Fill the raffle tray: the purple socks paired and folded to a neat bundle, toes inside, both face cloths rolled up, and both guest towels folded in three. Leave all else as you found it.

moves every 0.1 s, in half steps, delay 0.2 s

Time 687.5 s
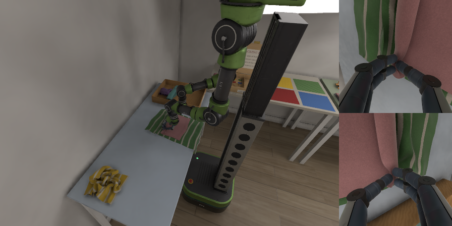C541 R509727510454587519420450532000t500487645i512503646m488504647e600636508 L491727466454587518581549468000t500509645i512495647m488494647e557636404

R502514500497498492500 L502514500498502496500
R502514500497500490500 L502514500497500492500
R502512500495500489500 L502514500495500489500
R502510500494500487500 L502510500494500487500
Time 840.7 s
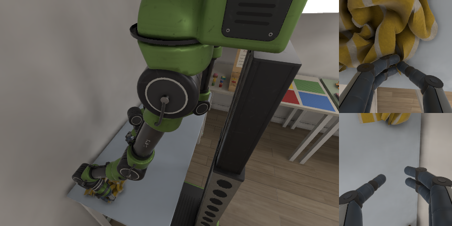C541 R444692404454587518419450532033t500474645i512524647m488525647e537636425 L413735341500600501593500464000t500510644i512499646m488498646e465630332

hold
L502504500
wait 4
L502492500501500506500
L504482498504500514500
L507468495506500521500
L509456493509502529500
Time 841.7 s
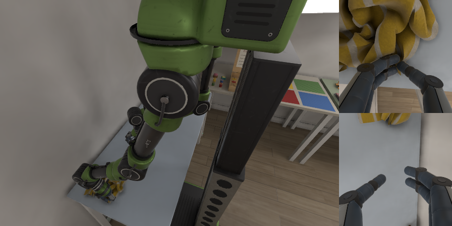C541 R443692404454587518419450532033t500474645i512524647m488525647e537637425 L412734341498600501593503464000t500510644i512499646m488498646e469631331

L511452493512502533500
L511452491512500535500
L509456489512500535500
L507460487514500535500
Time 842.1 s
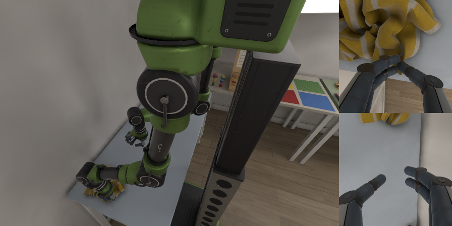C541 R444692404454587518419450532033t500474645i512524647m488525647e538636425 L413726340480598508591521464000t500510644i512499646m488498646e487636327

L506464485514500537500
L506466483514500537500
L508468481514500537500
L508470479512500535500
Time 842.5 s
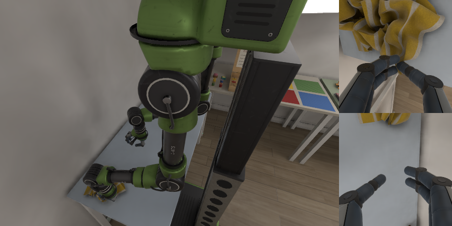C541 R443692404454587518419450532033t500474645i512524647m488525647e537636425 L414720338461591515584542466000t500510644i512499646m488498646e503636324

L508478481512500531500
L504484483509500525500
L503490490
hold
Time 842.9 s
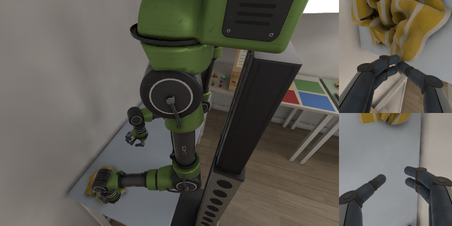C541 R444692404454587518419450532033t500474645i512524647m488525647e537636425 L414716335445581522575559470000t500510644i512499646m488498646e514635323

hold
hold
hold
R502502500
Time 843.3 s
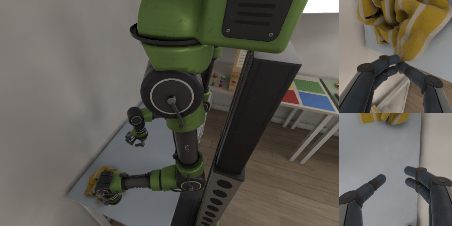C541 R443692404454587518419450532033t500474645i512524647m488525647e537636425 L414715334443579522573562471000t500510644i512499646m488498646e516635323

R502506500e500508500 Le504508500
R502514500e500516500 Le506516499
R502524500e502526500 L502498500e508524499
R502530500e502532500 L502496500e510530499
R502538500e502540500 Le510538499
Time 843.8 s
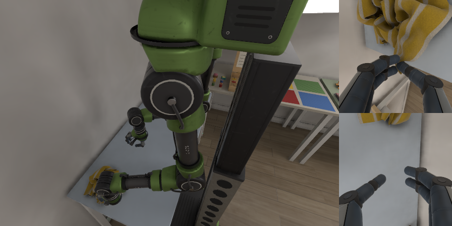C541 R443694404454587518419450532033t500474645i512524647m488525647e537639425 L414715334443579522573562471000t500510644i512499646m488498646e516637323

R504542500e502546500 Le510542499
R504546500e502550500 Le510548499
R502548500e500552500 Le510550499
R502550502e500552500 Le508550499
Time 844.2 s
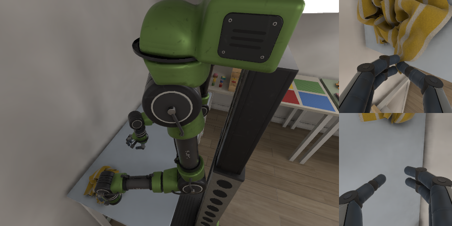C541 R443701404454587518419450532033t500474645i512524647m488525647e537646425 L414715334443579522573561471000t500510644i512499646m488498646e518644323

R502550502e500550500 Le508550499
R502548500e500548500 Le506546499
R502544500e500544500 L502500500e504544500
R502536500e500540500 Le502538500
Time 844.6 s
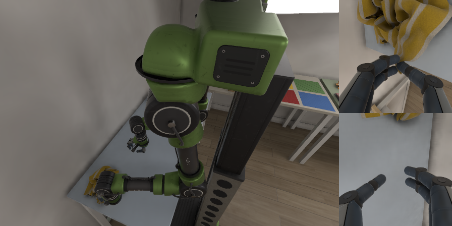C541 R443709404454587518419450532033t500474645i512524647m488525647e537655425 L414715334443579522573561471000t500510644i512499646m488498646e519653323

R502530500e500532500 Le502532500
R502522500e500524500 L502500500
R502514500e500516500
hold
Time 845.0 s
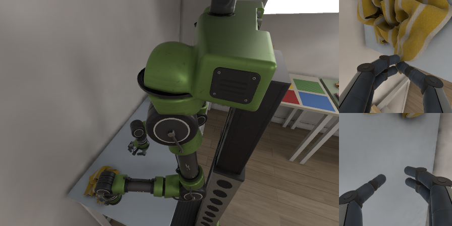C541 R443716404454587518419450532033t500474645i512524647m488525647e537661425 L414715334443579522573562471000t500510644i512499646m488498646e519658323

hold
hold
R496500486498500496500 L502500500500500502500
R489500471497500490500 L500498500500500504500
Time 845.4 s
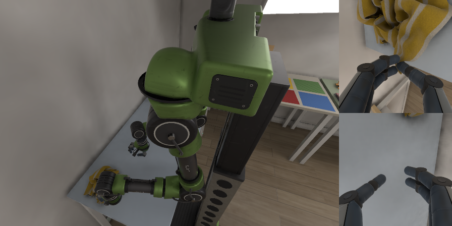C541 R443717404454587518419450532033t500474645i512524647m488525647e537662425 L414715334443579522573561471000t500510644i512499646m488498646e519659323

R476500450494500483500 L500496498503500506500
R468502435491500477500 L500492496503500506500
R464504428489500475500 L500490496503500506500
R464506428489500473500 L499488494503500508500
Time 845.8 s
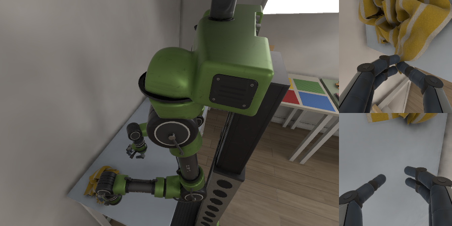C541 R440717397461591516416458533033t500474645i512524647m488525647e528661422 L414714334441577523572564471000t500510644i512499646m488498646e520659323

R462508430489500471500 L501486494503500508500
R462510432486500469500 L501484494503500508500
R462520436486500467500 L501480494503500508500
R463528440486500465500 L499480492503500510500
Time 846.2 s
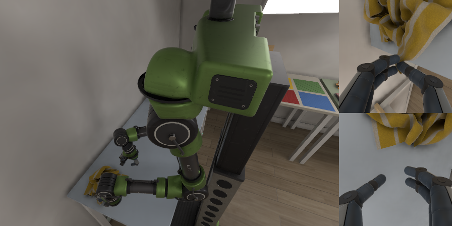C541 R434719384477597510410475536033t500474645i512524647m488525647e511656415 L413712333438574524569567472000t500510644i512499646m488498645e522659324

R468530451486500469500 L499480492503500508500
R476526465489500475500 L499484492503500508500
R488516481 L502488496
hold
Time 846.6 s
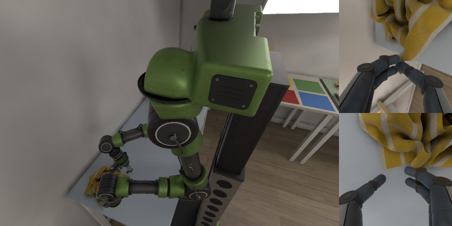C541 R428724375495600503407495537033t500474645i512524647m488525647e493647409 L413709331435571526566570473000t500510644i512499646m488498645e524658325

R502500498498500498500
hold
hold
hold
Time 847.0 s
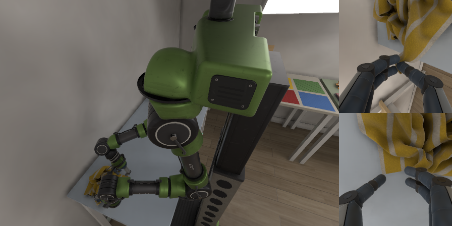C541 R427725374498600501407498537033t500474645i512524647m488525647e490644408 L413708331434570526565571474000t500510644i512499646m488498645e525658325

hold
R502500502
hold
R502504500
R502508496
R501516492500500498500
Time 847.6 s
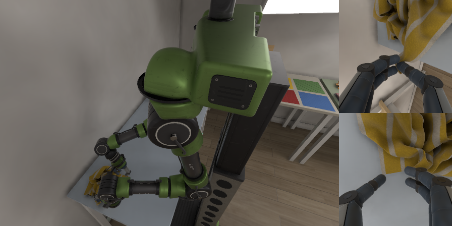C541 R427726374498600501407498537033t500474645i512524647m488525647e490644408 L413709331434570526565571474000t500510644i512499646m488498645e525658325

R501524490498500498500
R501530492
R501532494
R502528498
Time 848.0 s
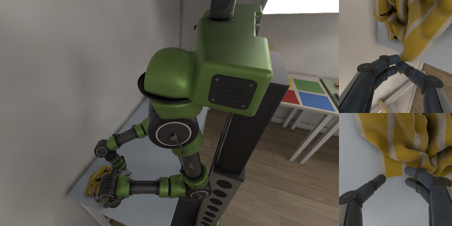C541 R427730372499600500407499537033t500474645i512524647m488525647e486642406 L413709331434570526565571474000t500510644i512499646m488498645e525658325

R502522500500500500500
R502512502
hold
hold
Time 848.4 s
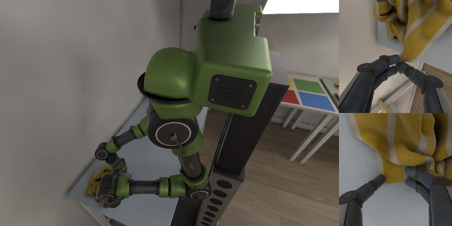C541 R427734372500600500407500537033t500474645i512524647m488525647e483639405 L413709331434570526565571474000t500510644i512499646m488498645e525658325

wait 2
R504500500
R504502500
R502504500
R502504502
R502504502
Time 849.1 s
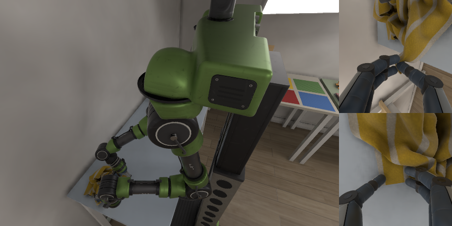C541 R427734372500600500407500537033t500474645i512524647m488525647e482638405 L413709331434570526565571474000t500510644i512499646m488498645e525658325

Ri500501500
hold
Ri500502500
hold
hold
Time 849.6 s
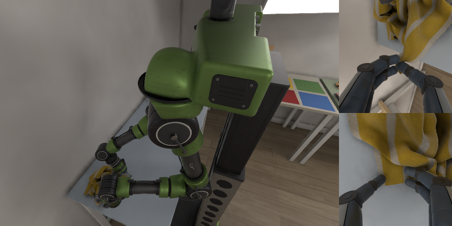C541 R427735372499600500407499537033t500474645i512524646m488524646e482638404 L413709331434570526565571474000t500510644i512499646m488498645e525658325

Ri500502501
Rt500504501i500497501m500496501
Rt500504500i500496500
Rt500505500i500495500m500496500
Rt500506500i500495500m500495500
R506504501i500495500m500495500
Rt500505500i500495500
